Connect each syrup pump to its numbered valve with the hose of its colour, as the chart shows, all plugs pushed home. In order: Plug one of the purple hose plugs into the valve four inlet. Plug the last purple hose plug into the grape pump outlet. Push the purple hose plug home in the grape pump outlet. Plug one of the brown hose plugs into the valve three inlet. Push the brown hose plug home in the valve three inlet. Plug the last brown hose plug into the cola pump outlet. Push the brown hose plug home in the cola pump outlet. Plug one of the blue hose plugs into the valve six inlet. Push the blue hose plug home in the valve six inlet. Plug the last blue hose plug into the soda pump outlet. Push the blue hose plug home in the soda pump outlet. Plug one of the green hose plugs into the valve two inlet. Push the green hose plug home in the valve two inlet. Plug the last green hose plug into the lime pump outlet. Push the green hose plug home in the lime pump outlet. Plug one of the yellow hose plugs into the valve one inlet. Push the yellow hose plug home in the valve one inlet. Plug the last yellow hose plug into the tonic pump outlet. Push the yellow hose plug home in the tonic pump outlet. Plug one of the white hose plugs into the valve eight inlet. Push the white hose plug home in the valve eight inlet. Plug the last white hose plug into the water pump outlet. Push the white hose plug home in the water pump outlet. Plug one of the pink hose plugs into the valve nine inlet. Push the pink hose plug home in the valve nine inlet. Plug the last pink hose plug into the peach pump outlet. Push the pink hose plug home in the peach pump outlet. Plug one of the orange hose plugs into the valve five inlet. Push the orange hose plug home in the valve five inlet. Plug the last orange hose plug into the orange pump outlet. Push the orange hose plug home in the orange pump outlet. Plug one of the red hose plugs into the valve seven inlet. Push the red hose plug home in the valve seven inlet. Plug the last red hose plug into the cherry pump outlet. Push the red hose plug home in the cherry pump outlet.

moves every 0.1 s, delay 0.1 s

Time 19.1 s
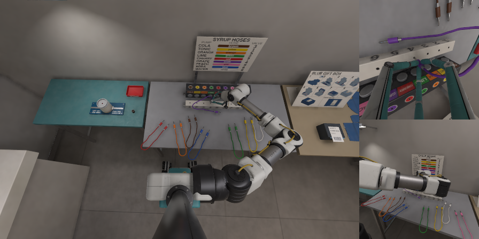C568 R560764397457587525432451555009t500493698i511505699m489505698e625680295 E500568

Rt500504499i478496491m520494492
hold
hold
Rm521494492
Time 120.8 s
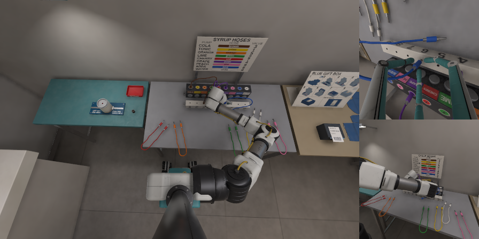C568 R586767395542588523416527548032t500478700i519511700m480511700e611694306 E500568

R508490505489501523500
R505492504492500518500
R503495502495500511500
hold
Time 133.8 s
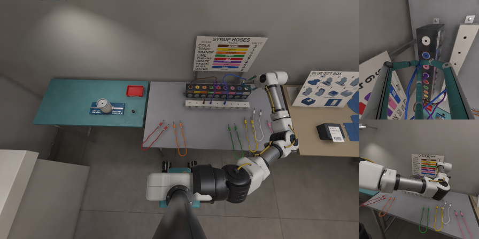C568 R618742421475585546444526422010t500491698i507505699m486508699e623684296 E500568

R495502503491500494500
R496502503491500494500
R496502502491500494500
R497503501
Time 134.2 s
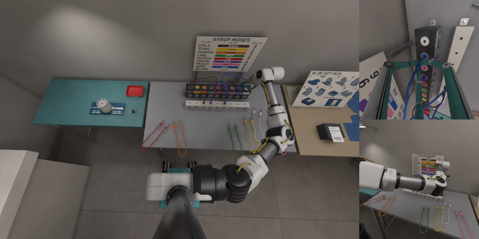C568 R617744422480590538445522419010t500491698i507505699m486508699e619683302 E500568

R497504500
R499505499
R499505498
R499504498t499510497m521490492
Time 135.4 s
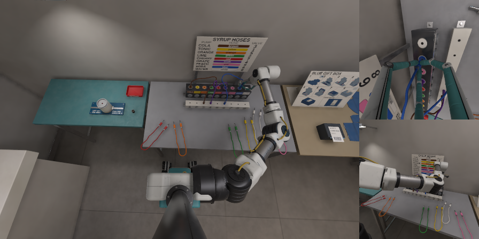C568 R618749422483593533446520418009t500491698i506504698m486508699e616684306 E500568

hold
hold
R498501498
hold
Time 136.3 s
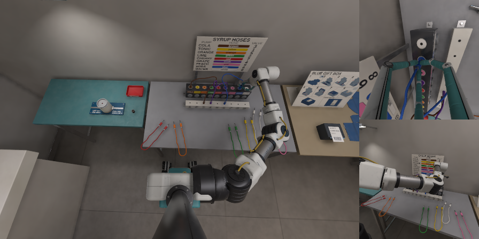C568 R618750422483593533446519418012t500490698i507505699m484508700e616684306 E500568

R492497504486500493500t500498499i502501499m499501499
R492496505485500492500t500497500i502502500m498501500
R493495503489500494500t500494501i507504500m497502500
Rt500495501i507505500m499501500
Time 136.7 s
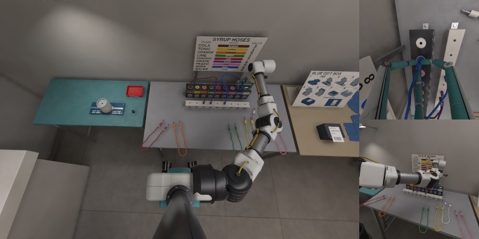C568 R616750422490598519447510416018t500487698i511506699m483509699e608681316 E500568

Rt500496501i507504501m501500500
Ri502501501m502499500
hold
Rt500499500i498499500m501500500
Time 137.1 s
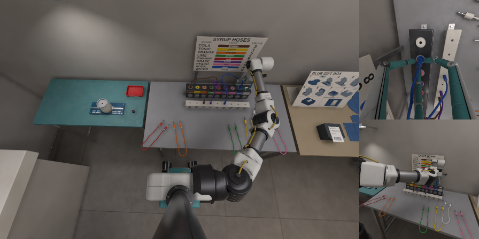C568 R616750422492598515447509416026t500482699i518510700m483509699e604679320 E500568

R499498498t500505500i496497500m504498500
R499498497t500505500i495497500
Rt500505500i495497500m504498500
Rt500505500i495497500m504498500
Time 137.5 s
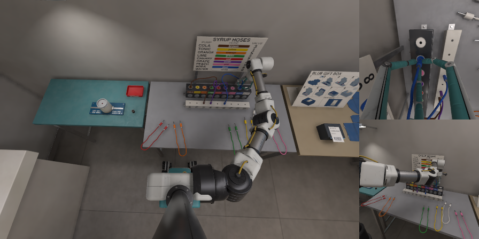C568 R616750422492598515447509416017t500486699i513507700m487508699e604679320 E500568

R499498498t500505500i495497500m504498500
Rt500501500i499499500m501500500
R499501498t500512495i484491493m515491493
R499505497t500524489i470483484m530483485
R499508497t500532485i460477476m540477477
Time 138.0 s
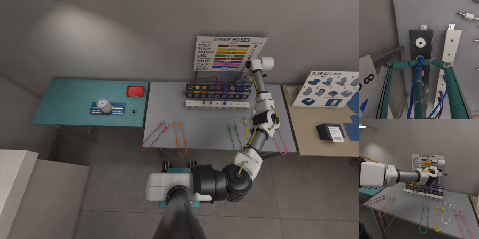C568 R616750422492598515447509416010t500490699i510505699m489506699e605679320 E500568

R499511497i462478477
R498515497t500529486i463479478m540477477
R498519497i463479479
R498519497i463480480m539478478
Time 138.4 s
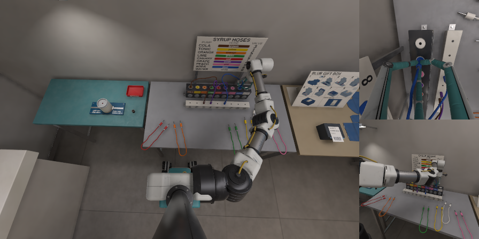C568 R617751423492598516447510416008t500491698i508504698m489506699e605680321 E500568

Ri463479479
hold
hold
hold
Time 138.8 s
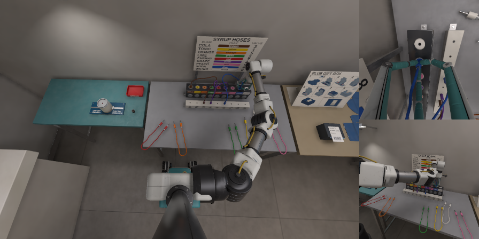C568 R617754423492598516447509416008t500490698i508504698m489505698e604681321 E500568

R499509497
R499510497
R498511497
R498512497
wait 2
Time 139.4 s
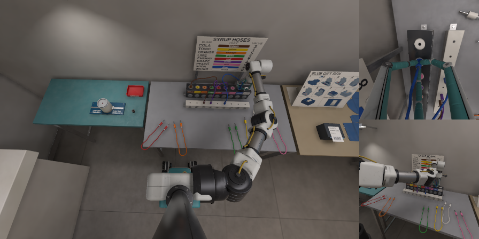C568 R618754424492598516447510416008t500490698i508504698m489505698e604681321 E500568

R498505498t500516494i480489491m521489491
R498500498t500501500i500500501m500500501
R498498499t500499500i501500500m499500500
R498497498t500499500i501501500m499501500
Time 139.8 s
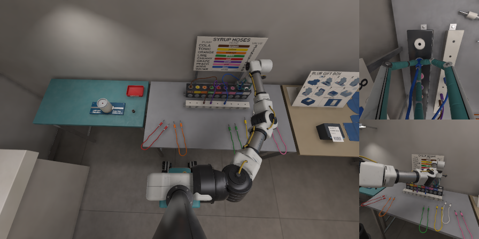C568 R617754423492598516447509416011t500489698i509505698m488506699e604681321 E500568

R498494498t500499499i501501499m499501499
R498490497t500498500i501501500m499501500
R499484496t500490500i509506500m493504500e504491500
R500477495t500484501i514508501m488507500
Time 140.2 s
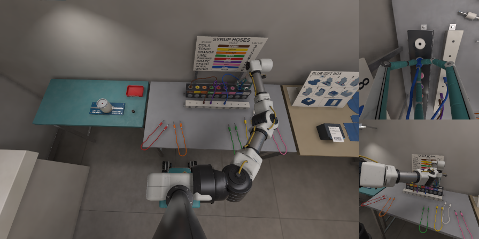C568 R616752422492598515447509416016t500486698i512506698m486507699e604681320 E500568

R501468493t500485501i514508501m488507500
R501459491i508505501m493505501
R501449486
R502440481
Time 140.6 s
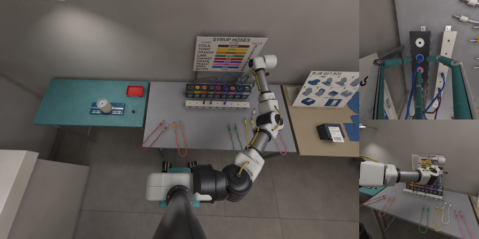C568 R617742420492598516447509416049t500469699i527515699m473515699e607677318 E500568

R502432476t500499501
R502427473
R501424474
R501422477
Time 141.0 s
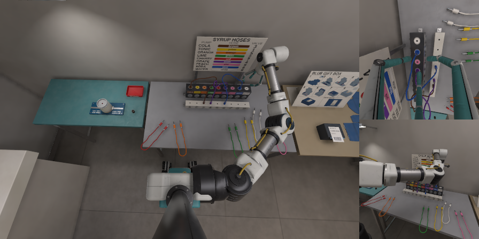C568 R618720413492598516447509416050t500468700i527515699m473516700e615671312 E500568

R501423476
R503430472e513467490
R508456457e526478470
R512486441e538491447
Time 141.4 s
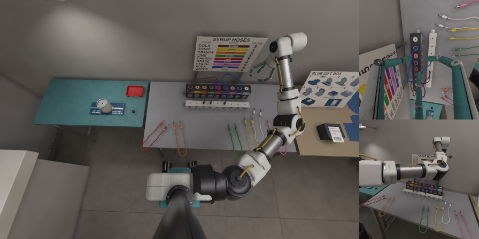C568 R619696405492598516447509416050t500468700i527515699m473516700e619662309 E500568

R515514431e542503431
R515528429e539504425
R513532433e533497424
R511531439
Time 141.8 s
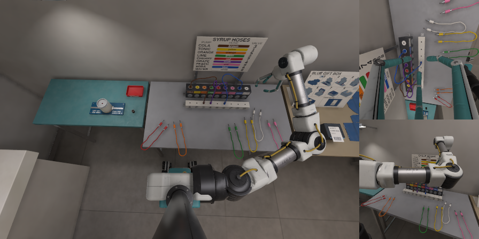C568 R625701382492598516447510416050t500468700i527515699m473516700e635660283 E500568

R509526447499500501500
R507522455
R506517466
R504512475
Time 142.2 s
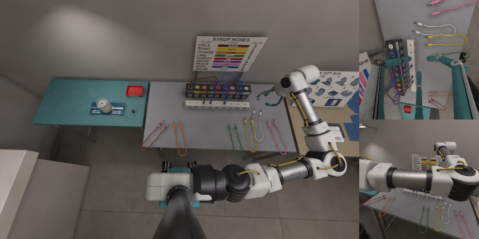C568 R628709367492598516447509416050t500468700i527515699m473516700e640655265 E500568

R502507484
hold
hold
hold
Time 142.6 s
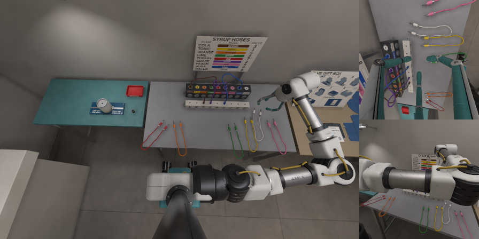C568 R629712363492598515447509416050t500468700i527515699m473516700e641654261 E500568

hold
R499496499e500499500
R499490499e499494501
R498482499e499489501
R498477499e499486501
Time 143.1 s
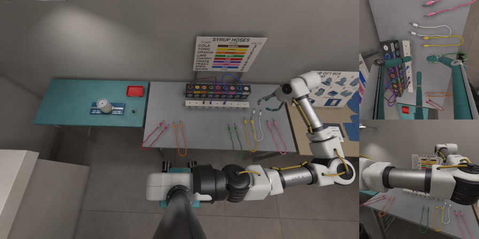C568 R629711363492598515447508416050t500468700i527515699m473516700e641654261 E500568

R498479499e499486501
Re499487500
R499493499
hold
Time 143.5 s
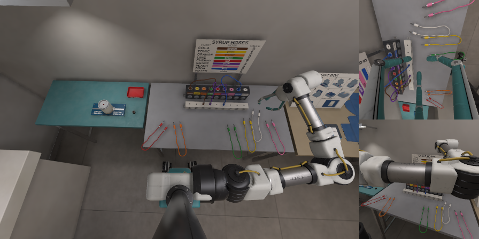C568 R629710363492598515447508416050t500468700i527515699m473516700e641654261 E500568

hold
hold
hold
B500493500
B500480500
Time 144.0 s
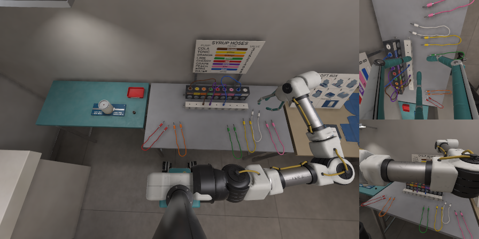C568 R629711363492598515447508416050t500468700i527515699m473516700e641654261 E500568

B499466500
B499457500
B499453500
B499455500
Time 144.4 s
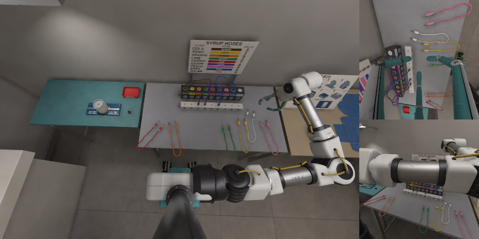C568 R633710363492599515447509416050t500468700i527515699m473516700e643654261 E500568

B499462500
B500475500
B500489500
hold
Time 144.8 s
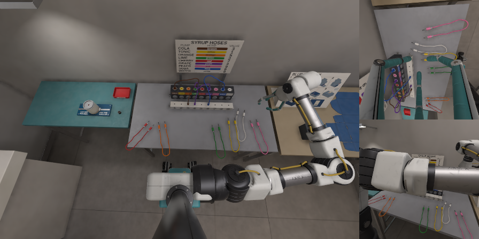C568 R626712363490598515447508416050t500468700i527515699m473516700e635654261 E500568

hold
hold
hold
hold
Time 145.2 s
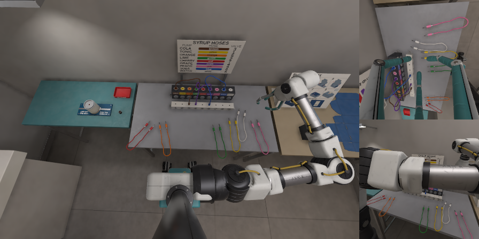C568 R627710363492599515447509416050t500468700i527515699m473516700e641654261 E500568

R498507496501499500500 B500500500
R488511493503498500500
R475518489506496499500
R466523485508494499500
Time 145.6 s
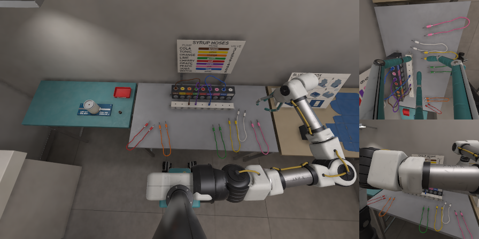C568 R625714362492598518449511415050t500468700i527515699m473516700e641652257 E500568

R459532482511491498500
R454540480515489498500
R452548482519487497500
R453553485521485496500
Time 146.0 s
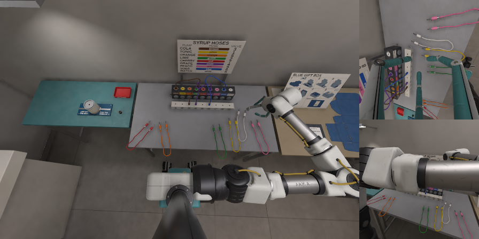C568 R612726358493595532459526413050t500468700i527515699m473516700e641645247 E500568

R459554491521485495500
R466552496519485495500
R474543499516488496500
R481533499512491497500
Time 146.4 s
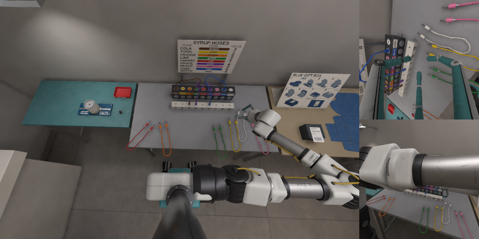C568 R602741357492587548473545415050t500468700i527515699m473516700e641643244 E500568

R488519499
hold
hold
hold
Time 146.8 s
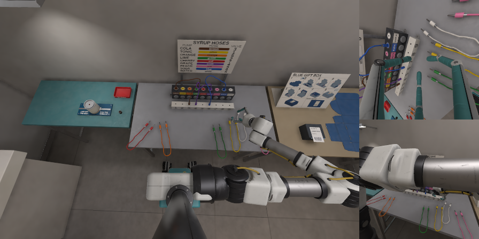C568 R598748358491583555479552417050t500468700i527515699m473516700e641646245 E500568

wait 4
R499499500
hold
hold
R499499499
hold
hold
Re500502497
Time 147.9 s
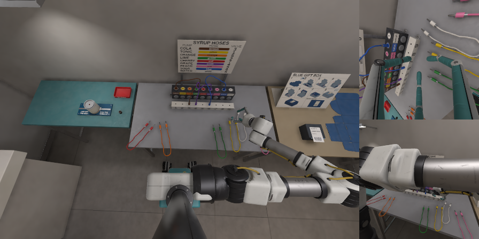C568 R598748358491583555479552417050t500468700i527515699m473516700e641646246 E500568

hold
Re501508493
hold
Re501509493
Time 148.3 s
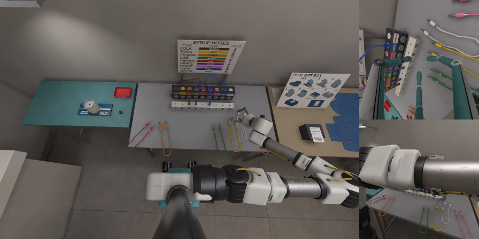C568 R598748358491583555479552417050t500468700i527515699m473516700e641648244 E500568

Re501509493
hold
hold
hold
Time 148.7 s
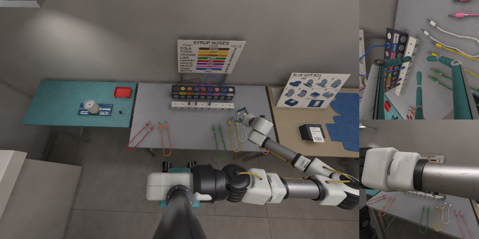C568 R598748358491583555479552417050t500468700i527515699m473516700e641651243 E500568

hold
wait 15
R493504496502499499500
R487511494504498499500
R485528498507496497500
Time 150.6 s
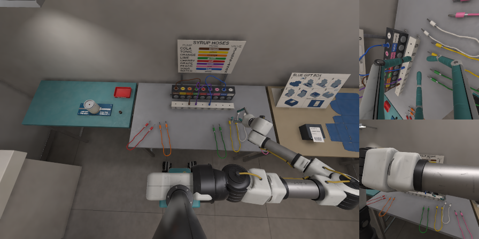C568 R598749358491583555480553418050t500468700i527515699m473516700e641651243 E500568

R484543502509495496500
R479549498511493494500
R472546489512493494500
R466541481513492493500
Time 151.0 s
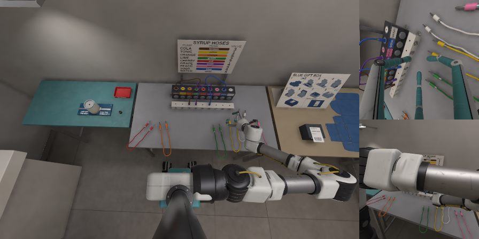C568 R591764358492576564489563424050t500468700i527515699m473516700e641657251 E500568

R457538472515492493500
R446537465516491492500
R445530464515492493500
R452521469512494495500
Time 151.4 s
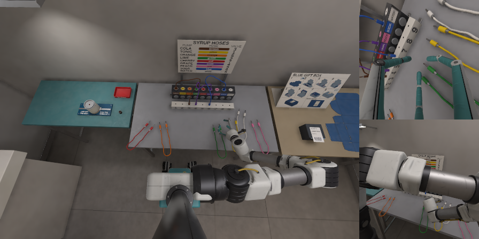C568 R579775350493567574500574433050t500468700i527515699m473516700e640665259 E500568

R467511478508497497500e492524520
R479506486
R489502493
hold
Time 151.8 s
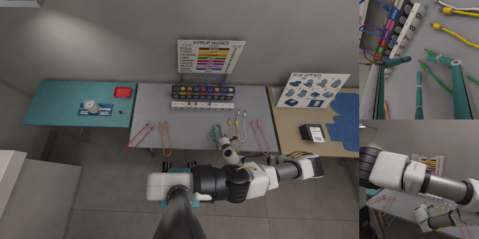C568 R568779343492560579505580440050t500468700i527515699m473516700e637675267 E500568

hold
hold
R494507502499498500500t500502500i499500500m501499500
R490516505498497500500t500506500i496498500m505497500
R489522505498497500500
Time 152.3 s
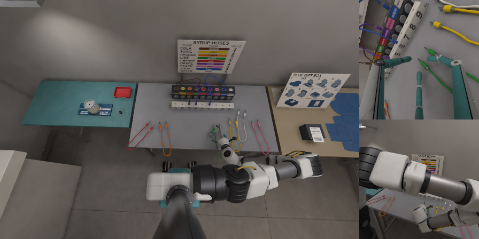C568 R567780343491560579506580440049t500470700i527515699m473515700e636677270 E500568

R492521504t500506500i496498500m505497500
R495517501t500506500i496498500m505497500
R498513500500499499500t500506500i496498500m505497500
R498508499t500506500i496497500m505497500
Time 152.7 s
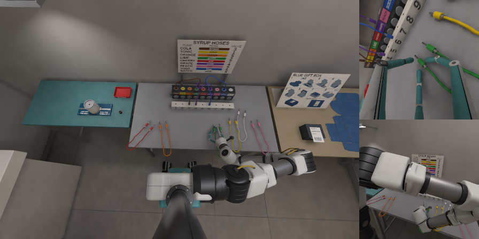C568 R565787344490562578507579439035t500477700i522513699m479512700e635681272 E500568

Rt500506500i496499501m505498500
R499503500t500506500i496501501m505499500
R499502500t500506500i495501501m505500501
Rt500506500i495501501m505500501
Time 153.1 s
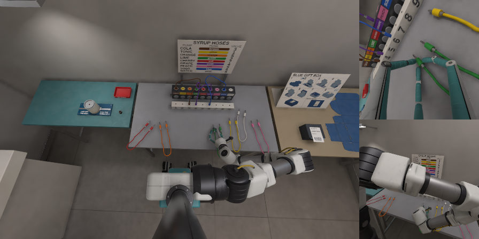C568 R565789345490561578508579439019t500485700i516506699m486506699e634682274 E500568

R499501499t500501500i495501501m505500501
Ri500504500m506499500
Rt500507498i494500498m506499498
Rt500513496i487497496m512496495
Rt500518494i480493493m518492492
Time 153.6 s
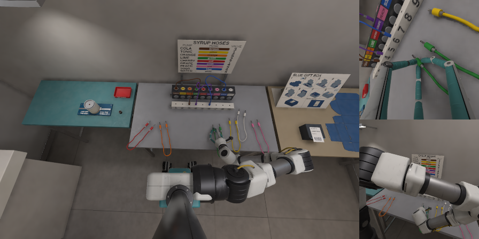C568 R565789345490561578508579439010t500490700i513504699m491503700e634683274 E500568

R499501499t500517494i480492493m518491492
hold
R499500499
R499497499m518492492
R499492499
R499484499
R500478502499502503500t500512495i480490492m519490491
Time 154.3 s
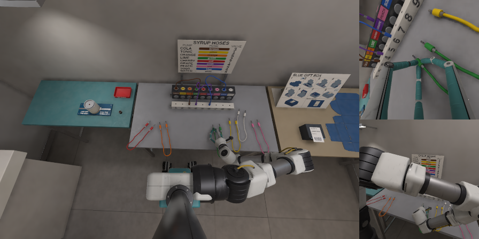C568 R565789345490562578508579439009t500492699i513505699m491504700e634682273 E500568

R503477507497505508500
R502477516494509515500
R499476524492514522500
R492475532490518528500t500510497i479490491m520490491
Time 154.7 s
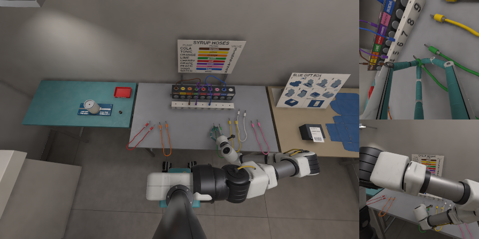C568 R565781348488564576496576435008t500493698i513505699m491504699e637676269 E500568

R485476535487520531500
R480476536486522531500
R475476533485522531500
R472476529485523531500e496496517
